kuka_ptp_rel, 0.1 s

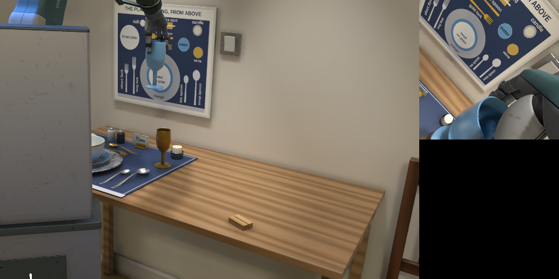R joints 39 11 98 35 0, 521 -339 422, -3 1 -100, 78 -63 -3, 56, tips 15 10 124, 21 80 126, 4 80 126. Torso joints 668. Base. Camera -966 -99 583, 92 -27 -29, -27 -96 6

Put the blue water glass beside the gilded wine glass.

PTP_REL {A1 -1.14, A2 3.59, A3 -1.93, A4 -1.46, A5 0.03}
GRIP(40.5)
